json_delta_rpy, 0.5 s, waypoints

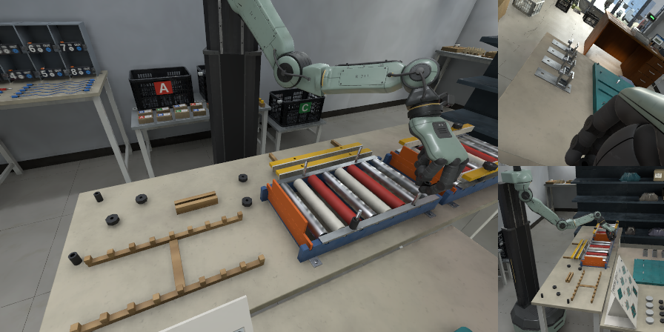R 586 529 128, 5 2 -100, 99 14 5, 5, tips 20 44 148, 31 67 149, 8 69 149, -13 52 67. Base. Camera 1017 82 487, -81 0 -59, -1 100 2

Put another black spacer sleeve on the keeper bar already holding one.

{"arm": {"position": {"x": 0.4, "y": -0.2, "z": -43.2}, "grip": 0.00, "thumb": {"thumb_x": 0.0, "thumb_y": 10.9, "thumb_z": -3.0}, "index": {"index_x": -1.5, "index_y": -6.7, "index_z": -2.5}, "middle": {"middle_x": -0.2, "middle_y": -5.4, "middle_z": -2.4}, "ring": {"ring_x": 0.0, "ring_y": 0.1, "ring_z": 0.0}}}
